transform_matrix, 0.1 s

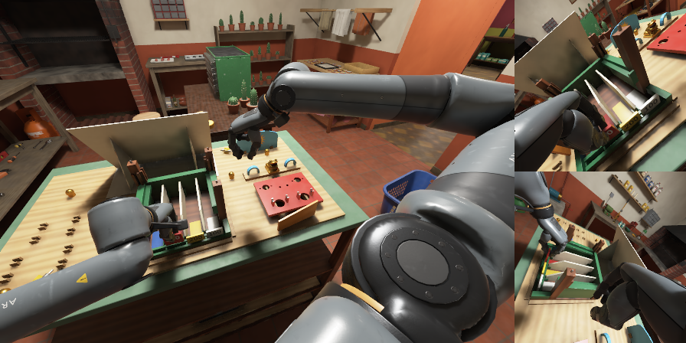R 485 -314 244, 4 -1 -100, 82 58 3, 13, tips 17 32 123, 25 62 125, 6 62 125, -13 41 66. L 487 -65 93, -2 0 -100, -90 44 2, 1, tips 17 -37 124, 24 -55 124, 6 -54 125, -13 -42 56. Base. Head -39 40. Camera 116 -54 552, 60 -49 -64, -64 -77 0
right matrix: -0.576 0.816 0.041 0.485 0.817 0.577 -0.009 -0.314 -0.031 0.028 -0.999 0.244; gripper: 0.013; thumb: 0.017 0.032 0.123; index: 0.025 0.062 0.125; middle: 0.006 0.062 0.125; ring: -0.013 0.041 0.066
left matrix: -0.437 -0.899 -0.021 0.487 -0.900 0.437 -0.004 -0.065 0.013 0.017 -1.000 0.093; gripper: 0.001; thumb: 0.017 -0.037 0.124; index: 0.024 -0.055 0.124; middle: 0.006 -0.054 0.125; ring: -0.013 -0.042 0.056
base: 0.000 0.000 0.000
head: -0.689 0.691

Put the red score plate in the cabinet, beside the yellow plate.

right matrix: -0.576 0.816 0.041 0.485 0.817 0.577 -0.009 -0.314 -0.030 0.028 -0.999 0.244; gripper: 0.014; index: 0.025 0.062 0.124; ring: -0.013 0.041 0.067
left matrix: -0.421 -0.907 -0.015 0.488 -0.907 0.421 0.003 -0.065 0.004 0.015 -1.000 0.088; gripper: 0.000; thumb: 0.018 -0.049 0.120; index: 0.024 -0.051 0.123; middle: 0.006 -0.047 0.121
